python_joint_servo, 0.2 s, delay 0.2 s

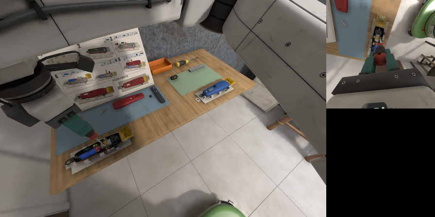R joints 16 101 -83 117 103 -89 -15, 714 287 1057, -1 3 -100, -89 -46 0, 31. Torso joints 393. Base. Head -28 54. Camera 506 161 1304, 51 -27 -81, -47 -88 0
arm.servo_j([0.271, 1.757, -1.451, 2.050, 1.796, -1.562, -0.259])
arm.gripper.move(0.031)
torso.move(0.393)
base.move(0.000, 0.000, 0.000)
head.move(-0.488, 0.950)

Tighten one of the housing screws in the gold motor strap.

arm.servo_j([0.277, 1.809, -1.500, 2.077, 1.797, -1.492, 0.583])
arm.gripper.move(0.026)
